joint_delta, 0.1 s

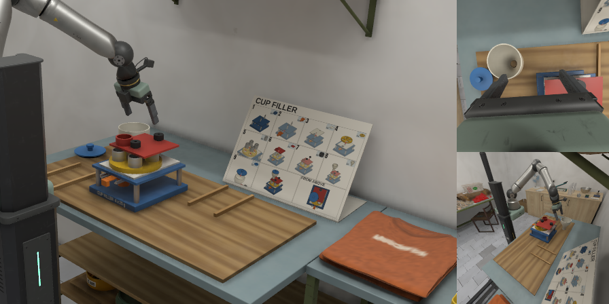R joints 40 47 -62 110 72 40 129, 87 -568 1007, 1 -39 -92, -100 -2 0, 110. Torso joints 595. Base. Camera -1266 688 1590, 58 -73 -35, -77 -64 5

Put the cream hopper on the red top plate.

R499456584541696391263500 B500500500
